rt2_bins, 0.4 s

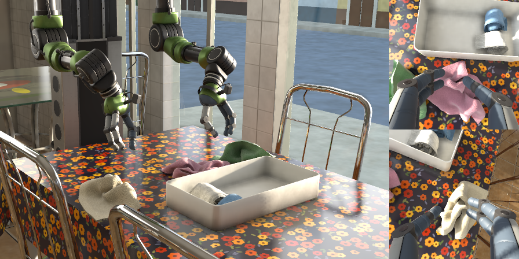R 513 -168 928, 45 -1 -89, 45 -86 23, 48, tips 0 -33 146, 12 34 147, -12 30 146. L 541 147 928, 44 0 -90, 4 -100 2, 33, tips 0 25 144, 12 -25 146, -12 -26 146. Base. Camera 1882 -880 1391, -79 55 -26, 57 82 2

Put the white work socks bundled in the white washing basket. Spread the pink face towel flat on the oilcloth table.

0 106 159 120 113 144 169 189 128 131 127 128 125 127 128 127 127 119 137 122 123 146 143 171 128 128 128 128 128 128 128 128 128 128 128 128
